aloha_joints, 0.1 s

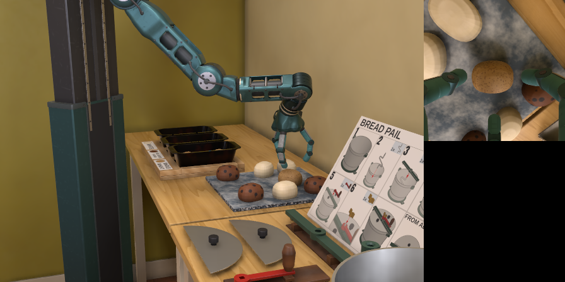R joints -22 37 57 34 -112 57, 495 232 94, 7 6 -100, 87 -49 4, 77, tips 0 -47 152, 40 23 152, -41 23 152. Torso joints 745. Base. Camera 1064 -1164 529, -51 83 -24, 86 52 -1
[-0.381, 0.638, 0.991, 0.594, -1.963, 0.996, 0.52, 0.000, -0.047, 0.152, 0.040, 0.023, 0.152, -0.041, 0.023, 0.152, 0.745, 0.000, 0.000, 0.000]

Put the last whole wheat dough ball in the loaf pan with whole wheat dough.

[-0.382, 0.643, 0.981, 0.593, -1.960, 0.995, 0.53, 0.000, -0.048, 0.152, 0.041, 0.024, 0.152, -0.041, 0.023, 0.152, 0.745, 0.000, 0.000, 0.000]
